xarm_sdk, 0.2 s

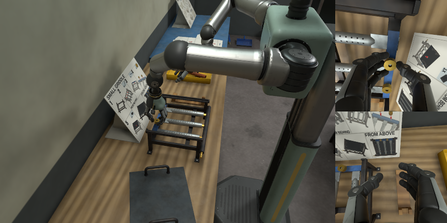R 516 -249 193, 61 0 -79, 2 -100 1, 37, tips 0 -28 145, 23 26 147, 0 27 147, -23 26 147. L 570 47 111, 0 0 -100, 100 4 0, 24, tips 0 20 145, 23 -13 145, 0 -22 147, -23 -11 145. Base. Camera 285 985 933, 18 -76 -62, -97 -23 -1
right.set_servo_cartesian([516.0, -248.9, 193.1, 179.2, -37.8, 1.5])
right.set_gripper_position(249)
right.move_thumb(0.0, -28.0, 145.1)
right.move_index(23.0, 25.6, 146.8)
right.move_middle(0.0, 26.7, 146.7)
right.move_ring(-23.0, 26.0, 146.7)
left.set_servo_cartesian([569.7, 47.2, 110.5, 179.9, 0.0, 92.4])
left.set_gripper_position(165)
left.move_thumb(0.0, 19.8, 144.8)
left.move_index(23.0, -13.2, 144.5)
left.move_middle(0.0, -22.4, 147.3)
left.move_ring(-23.0, -11.3, 144.5)
base.move(0.0, 0.0, 0.0)

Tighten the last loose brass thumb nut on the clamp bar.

right.set_servo_cartesian([515.5, -249.2, 192.5, 179.3, -37.9, 1.5])
right.set_gripper_position(248)
right.move_thumb(0.0, -27.9, 145.2)
right.move_index(23.0, 25.1, 146.3)
right.move_middle(0.0, 26.3, 146.7)
right.move_ring(-23.0, 25.8, 146.9)
left.set_servo_cartesian([567.0, 45.7, 109.6, 180.3, 0.1, 64.0])
left.set_gripper_position(62)
left.move_thumb(0.0, 7.8, 140.8)
left.move_index(23.0, -12.2, 144.5)
left.move_middle(0.0, -9.3, 143.3)
left.move_ring(-23.0, -11.6, 144.7)
base.move(0.0, 0.1, 0.0)
